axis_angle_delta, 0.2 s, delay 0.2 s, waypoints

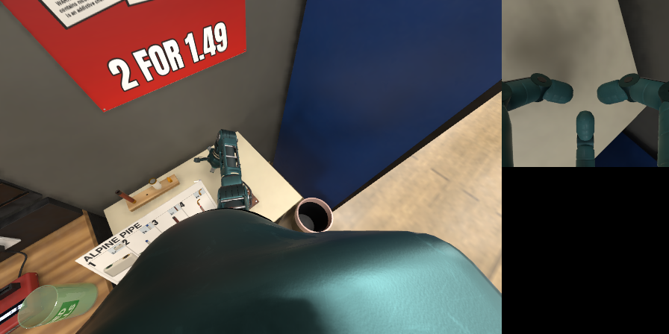R 611 -52 83, 52 3 -85, 65 -66 37, 27, tips 0 -22 137, 19 11 136, -18 11 137. Base. Camera 93 -25 856, 46 -19 -87, -38 -93 0

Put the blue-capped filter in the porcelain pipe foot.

position: 0.7 3.0 0.0; rotation: 0.15 -0.08 0.99 2.7; gripper: 2.6; thumb: 0.0 0.0 0.0; index: 0.0 0.0 0.0; middle: 0.0 0.0 0.0
base: -0.6 0.0 -2.0
